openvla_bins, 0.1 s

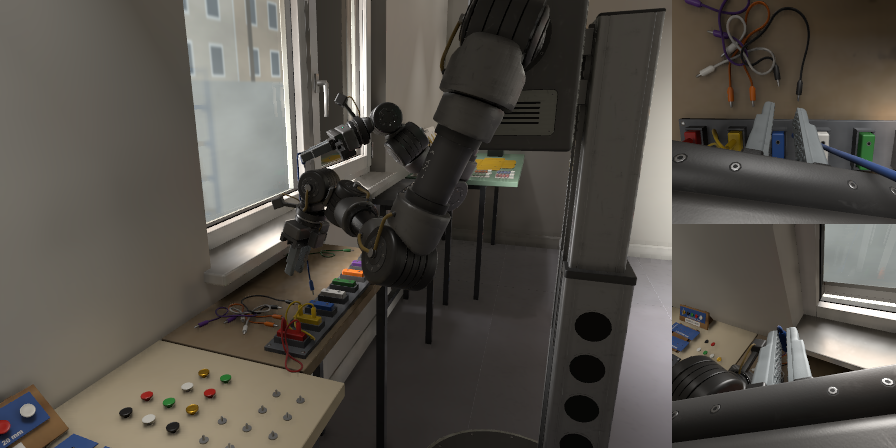R -72 -160 1094, -91 42 -3, -17 -29 94, 8. L -96 102 1076, -29 89 36, 58 -14 81, 22. Base. Camera 1235, -2 -96 -27

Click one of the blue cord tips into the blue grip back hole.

128 128 127 128 128 129 0 128 128 128 128 128 128 51 128 128 128
